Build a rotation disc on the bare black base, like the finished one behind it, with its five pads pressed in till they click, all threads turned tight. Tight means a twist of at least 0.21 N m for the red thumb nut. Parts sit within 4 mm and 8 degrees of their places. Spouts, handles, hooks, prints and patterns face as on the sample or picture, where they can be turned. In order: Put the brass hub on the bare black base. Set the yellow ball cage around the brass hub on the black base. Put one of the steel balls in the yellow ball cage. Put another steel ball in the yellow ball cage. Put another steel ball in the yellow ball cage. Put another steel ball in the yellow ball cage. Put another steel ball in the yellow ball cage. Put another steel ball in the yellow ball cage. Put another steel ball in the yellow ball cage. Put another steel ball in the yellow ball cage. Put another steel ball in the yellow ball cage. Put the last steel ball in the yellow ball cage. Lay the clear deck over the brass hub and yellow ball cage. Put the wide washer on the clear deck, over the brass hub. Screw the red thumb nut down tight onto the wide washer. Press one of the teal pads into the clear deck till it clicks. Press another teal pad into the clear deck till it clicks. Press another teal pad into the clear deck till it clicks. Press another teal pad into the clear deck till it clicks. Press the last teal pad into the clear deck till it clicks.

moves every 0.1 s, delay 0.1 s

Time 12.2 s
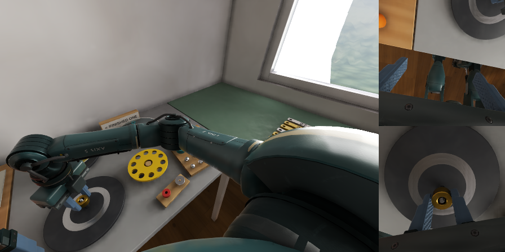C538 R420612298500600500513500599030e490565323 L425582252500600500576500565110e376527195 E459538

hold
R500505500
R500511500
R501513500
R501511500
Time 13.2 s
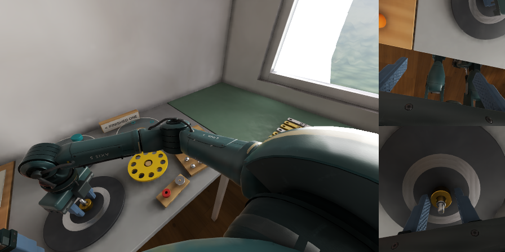C538 R420618299500600500513500599044e491568322 L425582252500600500576500565110e376527195 E459538

hold
hold
R500489500
R500478500
R501472502500501500500
R502472504500503500540 L501501501500500500478
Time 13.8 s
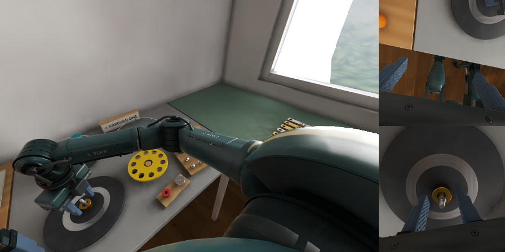C538 R420614298500600500513500599044e491566323 L425582252500600500576500565110e376527195 E459538

R507478513500508500540 L506504509500502500500
R513486522500513500540 L512507519500505500500
R517494528500516500534 L519510530500507500500e505497541
R517498530500517500500 L524514537500509500500e509499551
R517500530500517500500 L526515540501510500500e513504553
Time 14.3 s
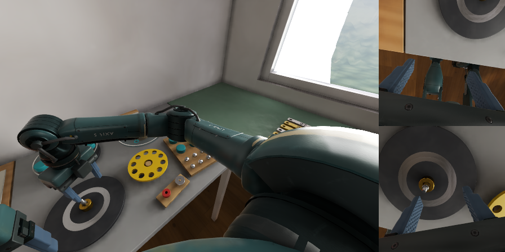C538 R424604305500600500528500596068e496562328 L429584258500600500579500561088e377527206 E459538

R517500530500517500500 L526515541501510500500e517505551
R518500529500517499500 L526516542500510500500
R518500529500517499500 L527516542501510500500
R518500530500518500500 L527515542501510500500
R517500530500517500500 L526515541501510500500
